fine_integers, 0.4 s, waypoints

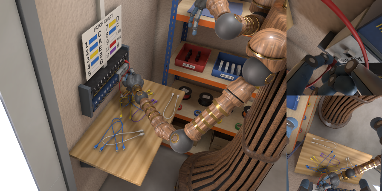R 355 -165 592, -19 15 -97, 43 90 5, 195, tips 0 -110 179, 109 0 179, 0 109 179, -109 0 179. L 778 -75 214, 61 -79 -8, 79 61 7, 0, tips 0 -21 147, 14 -3 180, 0 25 105, -12 -3 180. Base. Camera 266 1226 1254, 22 -72 -66, -94 -34 5
35500,-16533,59234,-6408,-28420,-1509,19540,0,-10965,17890,10941,2,17898,1,10946,17896,-10944,2,17897,77792,-7456,21428,7982,14850,-6352,0,0,-2077,14663,1375,-298,18031,0,2470,10473,-1181,-284,18025,0,0,0

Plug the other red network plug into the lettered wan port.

35531,-16570,59212,-6434,-28391,-1541,19540,0,-10956,17894,10935,2,17900,1,10935,17900,-10936,2,17900,78115,-7766,21428,7994,14859,-6373,0,0,-2658,13866,-266,-109,17118,0,2585,11188,435,-457,17137,-8,12,0
